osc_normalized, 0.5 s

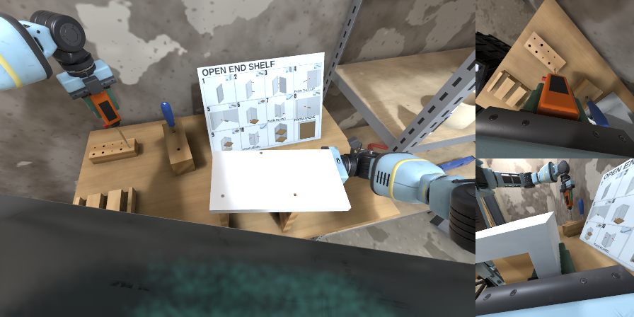R 482 -114 105, -17 99 3, 99 17 0, 18. L 521 458 212, -1 1 -100, 79 -62 -1, 42. Base. Head 9 53. Camera 96 11 626, 59 9 -80, 15 -99 0

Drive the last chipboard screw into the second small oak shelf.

[0.000, 0.000, 0.000, 0.000, 0.000, 0.000, 0.99, 0.000, 0.002, 0.259, 0.000, 0.000, 0.000, 0.42, 0.000, 0.000, 0.000, 0.000, 0.000]
